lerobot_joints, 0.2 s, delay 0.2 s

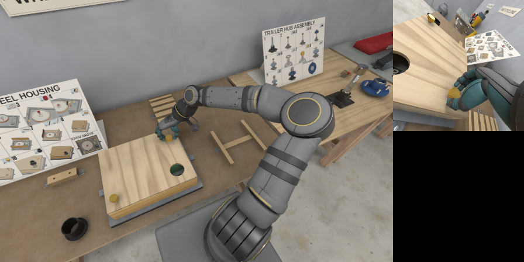R joints 72 50 79 114 -21 41 -60, 449 41 907, 0 0 -100, 36 93 0, 30, tips 13 18 104, 18 61 105, 3 61 105. Torso joints 518. Base. Camera 9 126 1484, 57 -26 -78, -41 -91 0
{"j1.pos": 72.1, "j2.pos": 50.3, "j3.pos": 78.6, "j4.pos": 113.8, "j5.pos": -21.1, "j6.pos": 41.4, "j7.pos": -59.5, "grip.pos": 38, "thumb_x.pos": 13.0, "thumb_y.pos": 18.3, "thumb_z.pos": 104.5, "index_x.pos": 18.4, "index_y.pos": 61.2, "index_z.pos": 105.4, "middle_x.pos": 3.2, "middle_y.pos": 61.4, "middle_z.pos": 105.5, "t1.pos": 517.5, "forward.pos": 0.0, "left.pos": 0.0, "turn_left.pos": 0.0}

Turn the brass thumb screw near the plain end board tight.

{"j1.pos": 50.5, "j2.pos": 67.7, "j3.pos": 77.6, "j4.pos": 85.4, "j5.pos": -29.4, "j6.pos": 86.1, "j7.pos": -101.1, "grip.pos": 37, "thumb_x.pos": 12.3, "thumb_y.pos": 18.3, "thumb_z.pos": 104.5, "index_x.pos": 18.3, "index_y.pos": 60.9, "index_z.pos": 105.3, "middle_x.pos": 3.2, "middle_y.pos": 60.3, "middle_z.pos": 105.5, "t1.pos": 517.5, "forward.pos": 0.0, "left.pos": -0.1, "turn_left.pos": 0.0}
